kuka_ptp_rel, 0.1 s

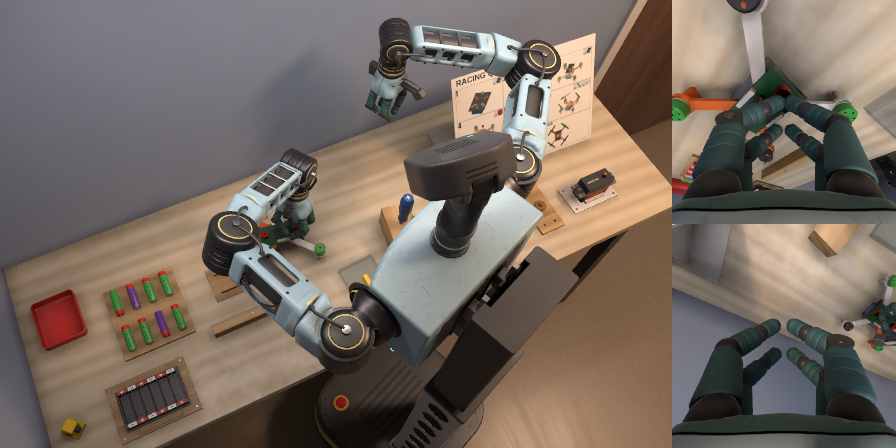R joints 91 68 -78 115 -84 102 132, 421 -281 271, 0 0 -100, -11 99 0, 5, tips 19 -11 131, 19 10 131, -19 10 131, -19 -11 131. L joints 91 8 -116 85 -85 74 -85, 429 20 69, -5 16 -99, -94 -33 0, 0, tips 18 7 130, 19 -7 129, -19 -9 130, -19 9 130. Torso joints 732. Base. Camera -140 521 1477, 31 -36 -88, -72 -69 3

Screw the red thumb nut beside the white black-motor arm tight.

R: PTP_REL {A1 -0.02, A2 -0.09, A3 -0.03, A4 -0.20, A5 -0.03, A6 0.00, A7 -0.11}
R: GRIP(5.7)
L: PTP_REL {A1 -0.36, A2 -0.20, A3 -0.14, A4 -0.55, A5 -0.10, A6 -0.17, A7 -0.25}
L: GRIP(5.8)
